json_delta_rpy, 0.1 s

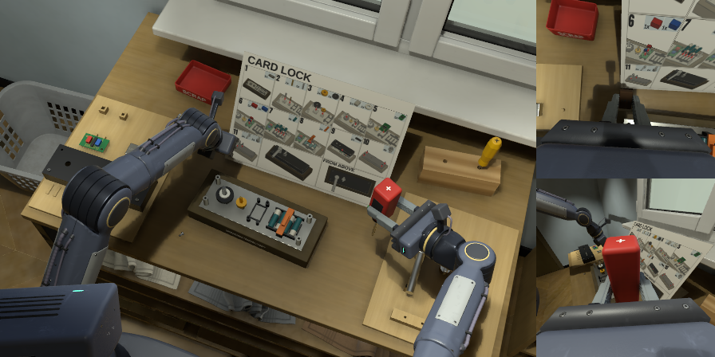R 544 -315 282, 43 85 -31, 89 -45 1, 42. L 647 92 125, 42 -1 -91, -4 -100 0, 23. Base. Camera -81 -298 1413, 46 17 -87, 36 -93 1

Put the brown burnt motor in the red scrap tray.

{"right": {"grip": 0.29}, "left": {"position": {"x": 14.6, "y": 19.6, "z": -1.1}, "rotation": {"roll": 0.0, "pitch": -3.4, "yaw": 0.3}, "grip": 0.00}}
